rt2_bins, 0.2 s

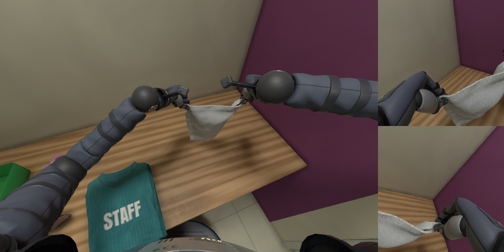R 545 -204 386, 25 -4 -97, 94 -22 25, 0, tips 15 39 124, 21 53 126, 5 51 126, -12 46 122, -28 49 109. L 562 10 335, 15 -44 -89, -98 8 -20, 0, tips 17 -39 124, 22 -51 126, 3 -45 124, -12 -47 122, -28 -48 109. Base. Head 0 52. Camera 126 0 752, 62 0 -78, 0 -100 0

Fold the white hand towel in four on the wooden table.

0 126 127 123 137 126 128 255 128 128 128 128 128 128 128 128 128 128 128 128 128 128 128 129 129 134 142 123 131 255 128 128 128 128 128 128 128 128 128 128 128 128 128 128 128 128 128 128 128 128
